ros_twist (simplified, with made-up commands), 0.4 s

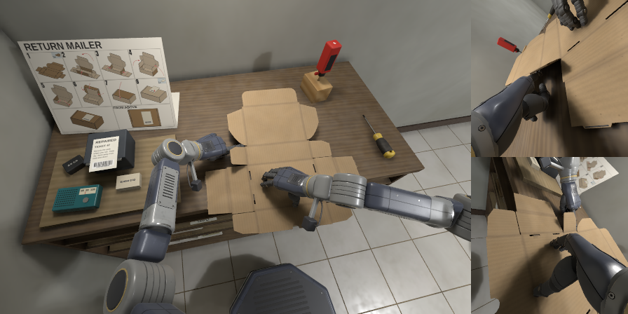R 437 23 838, 6 0 -100, 74 67 4, 96, tips 16 -10 123, 21 106 124, 5 105 125, -13 107 122, -28 104 102. L 627 190 814, 33 -10 -94, -22 96 -18, 0, tips 27 -84 88, 28 -141 100, 5 -38 66, -9 -30 66, -15 -30 91. Base. Camera 239 217 1473, 48 -12 -87, -20 -98 2

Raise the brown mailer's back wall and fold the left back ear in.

right_twist: {linear: {x: 0.007, y: 0.002, z: -0.001}, angular: {x: -0.04, y: 0.16, z: 0.01}}
right_gripper: {position: 0.096}
right_thumb: {thumb_x: 0.000, thumb_y: -0.006, thumb_z: 0.000}
right_index: {index_x: 0.000, index_y: 0.000, index_z: 0.000}
right_middle: {middle_x: -0.003, middle_y: 0.003, middle_z: 0.000}
right_ring: {ring_x: 0.000, ring_y: 0.000, ring_z: 0.000}
right_little: {little_x: 0.000, little_y: 0.000, little_z: 0.000}
left_twist: {linear: {x: -0.028, y: -0.016, z: 0.015}, angular: {x: -0.39, y: 0.11, z: -0.04}}
left_gripper: {position: 0.000}
left_thumb: {thumb_x: 0.000, thumb_y: 0.000, thumb_z: 0.000}
left_index: {index_x: -0.011, index_y: 0.002, index_z: 0.000}
left_middle: {middle_x: 0.000, middle_y: -0.002, middle_z: -0.003}
left_ring: {ring_x: -0.003, ring_y: -0.010, ring_z: -0.012}
left_little: {little_x: 0.001, little_y: 0.002, little_z: -0.011}
cmd_vel: {linear: {x: 0.000, y: 0.000}, angular: {z: 0.000}}
